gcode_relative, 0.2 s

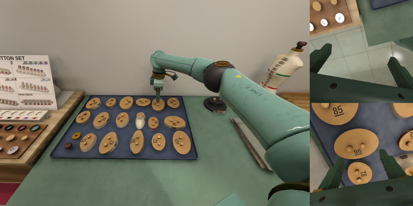R 658 -264 101, 0 2 -100, -90 44 1, 68. L 517 386 262, 0 0 -100, -78 -62 0, 110. Base. Camera 167 -33 521, 69 -29 -66, -39 -92 0

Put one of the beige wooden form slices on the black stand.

T1 G91 G1 X10.8 Y-4.6 Z-39.3 A-0.1 B-0.2 C0.5 S67.8
